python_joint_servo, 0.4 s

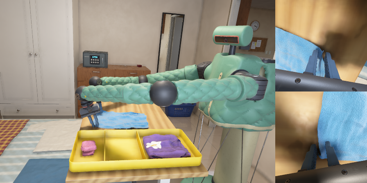R joints 69 32 -65 79 -97 99 -156, 891 -174 19, -18 16 -97, -31 93 21, 22. L joints 91 17 -104 62 110 -92 -47, 914 42 19, -34 1 -94, 94 -2 -34, 17. Torso joints 622. Base. Camera 862 1107 546, -17 -95 -28, -98 16 7
right.servo_j([1.197, 0.567, -1.142, 1.373, -1.685, 1.735, -2.730])
right.gripper.move(0.022)
left.servo_j([1.582, 0.288, -1.820, 1.089, 1.923, -1.600, -0.824])
left.gripper.move(0.017)
torso.move(0.622)
base.move(0.000, 0.000, 0.000)

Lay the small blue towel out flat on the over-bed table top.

right.servo_j([1.210, 0.593, -1.169, 1.413, -1.782, 1.688, -2.683])
left.servo_j([1.610, 0.319, -1.843, 1.172, 1.819, -1.458, -0.774])
left.gripper.move(0.022)
torso.move(0.623)
